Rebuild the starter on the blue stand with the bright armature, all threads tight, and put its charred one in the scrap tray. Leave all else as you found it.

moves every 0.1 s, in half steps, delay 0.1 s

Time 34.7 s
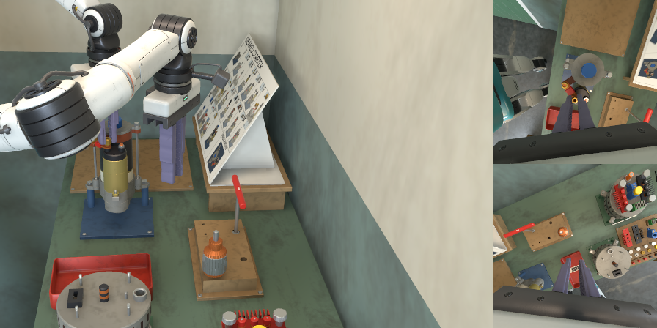C528 R475644498500600500465500406019e446585429 L433656556500600500584500554013e371563589

hold
hold
hold
L500476500
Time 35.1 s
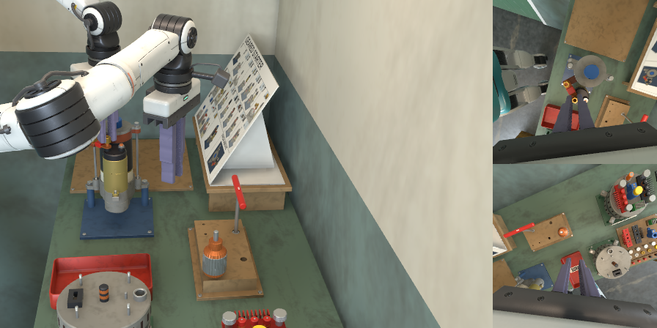C528 R475644498500600500465500406019e446585429 L433655556500600500582500557013e371562587

L500454504
L502448527
L505456552
L509474578
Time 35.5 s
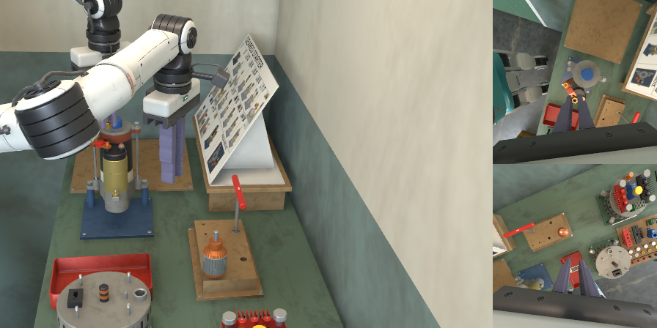C528 R475644498500600500465500406019e446585429 L434646559500600501582500557013e368560589

R500500504 L509492595
R490502525 L507500602
R481502550 L507502602
R472504577 L508502604
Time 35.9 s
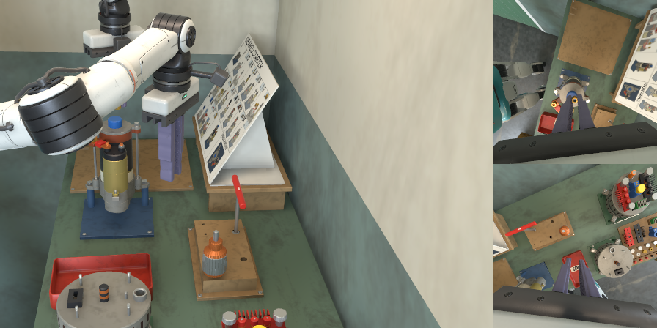C528 R473644501500600500465500406019e447585430 L435644580500600500582500557013e365561599

R467506597 L510502603e493530550
R463506604 L510504603e496542555
R462506602 L509512602e498546550
R462504602 L508530593500500500500e503544540
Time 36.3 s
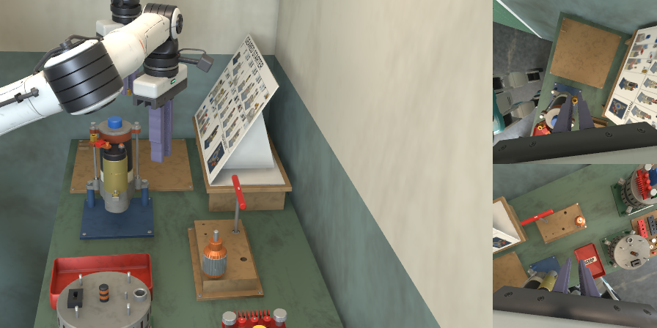C528 R466645522500600500465499406019e451577446 L437645603500600500582500557013e363568610

R462504602 L509548584e507552540
R462506602 L508570570e507554536
R463506604 L507586551
R462506602 L507594529
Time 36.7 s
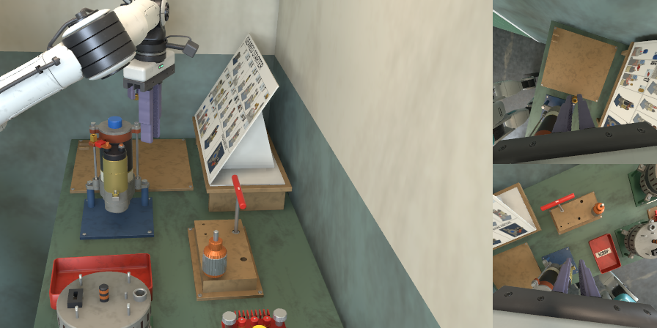C528 R458646545500600499465499406019e452573468 L439657620499600500582501557013e365580618

R464506602 L506598517e512554519
R464504602 L504602511e510562520
R465504597 L504602509
R471504575 L504602509
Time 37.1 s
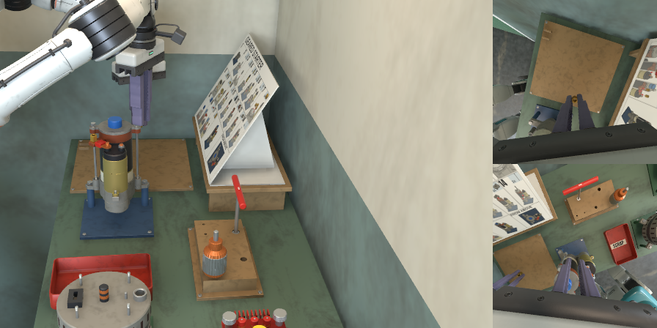C528 R450647567500600499465499406019e448573490 L440679624499600500582501557013e367592622

R481504550 L504600509
R490502525 L502596506
L501586504
L501568502
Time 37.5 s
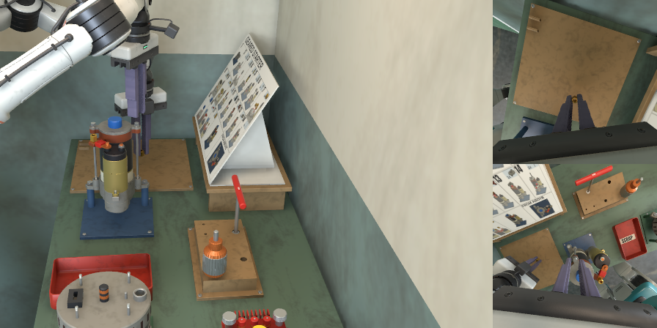C528 R446648577500600500465500406019e444576502 L441701626499600500582501557013e371604623

L502546499e501540502
L502524499
hold
L501498502
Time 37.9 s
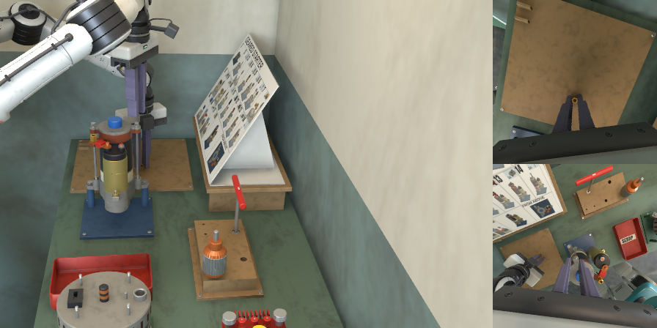C528 R446648577500600500465500406019e444575502 L441710626500600500582500557013e372613623

hold
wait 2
L500502500
L500506500
L500508500
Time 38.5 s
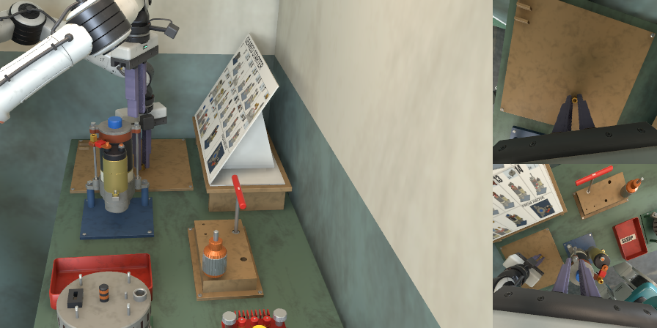C528 R446648577500600500465500406019e444575502 L441710626500600500582500557013e372613623

L500508500
L500510500
L500510500
L500510500
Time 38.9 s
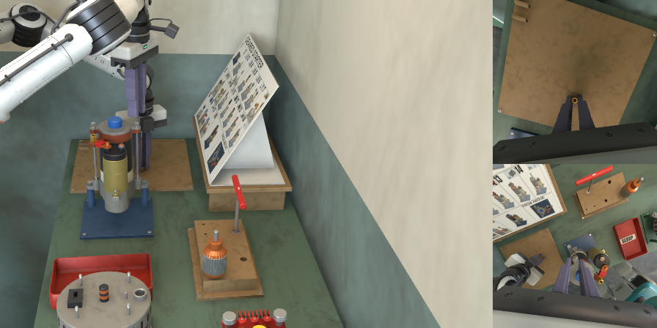C528 R446648577500600500465500406019e444575502 L441711626500600500582500557013e372614623

L500514500
L500502500
hold
hold
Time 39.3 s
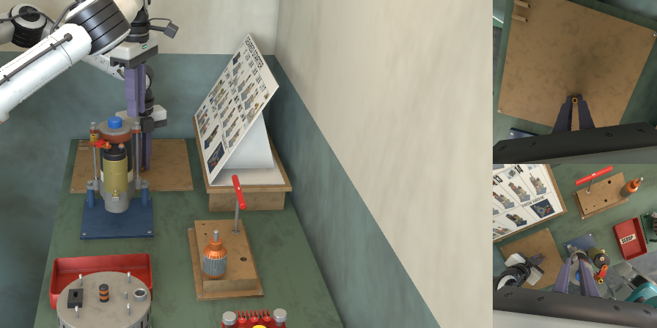C528 R446648577500600500465500406019e444575502 L441711626500600500582500557013e372614622

hold
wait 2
L497502499500500500513
hold
hold
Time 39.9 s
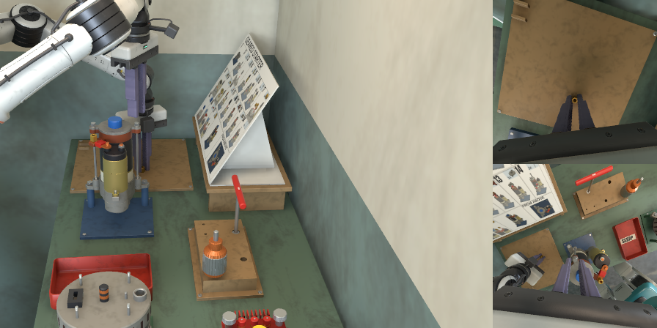C528 R446648577500600500465500406019e444575502 L441711626500600500582500557013e372614623

hold
L500496500
L500480500
L502462499
